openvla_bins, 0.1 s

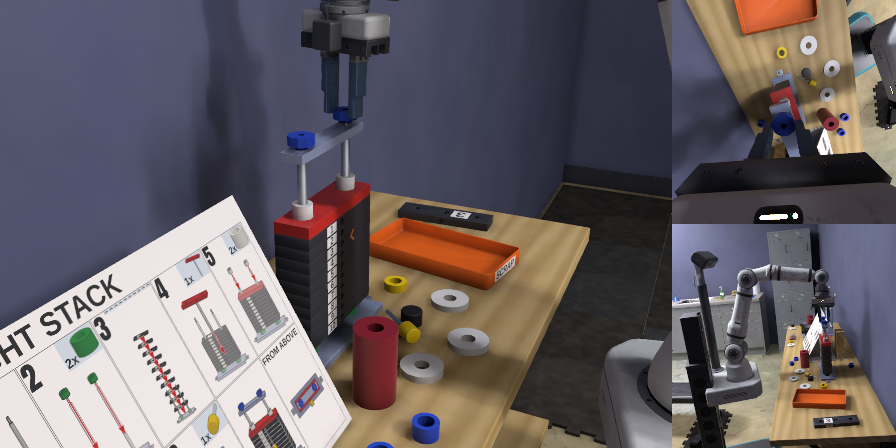R 10 -156 976, -2 92 39, 75 27 -60, 31. Camera 1378, 0 -92 -39

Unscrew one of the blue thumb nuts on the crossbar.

128 128 128 127 89 111 0
